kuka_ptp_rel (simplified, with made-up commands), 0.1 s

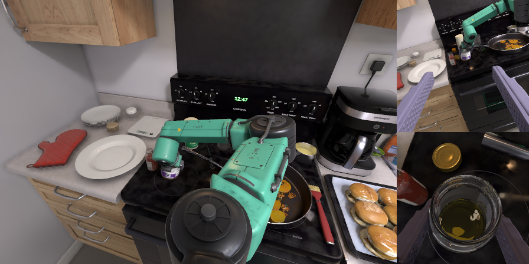R joints 88 122 -104 107 -131 60 93, 257 -606 983, 15 -58 -80, -98 -1 -18, 69. L joints 108 61 -114 88 0 80 -105, 423 82 1297, -27 -95 -18, -94 30 -15, 80. Torso joints 860. Camera 67 -89 1511, 13 -82 -56, -99 -16 0

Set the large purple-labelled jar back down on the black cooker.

R: PTP_REL {A1 0.30, A2 -1.79, A3 -2.40, A4 -0.78, A5 -2.99, A6 1.11, A7 0.43}
R: GRIP(59.1)
L: PTP_REL {A1 -0.38, A2 0.12, A3 -0.15, A4 0.18, A5 -0.12, A6 -0.15, A7 -0.50}
SET_torso({t1 3.8})
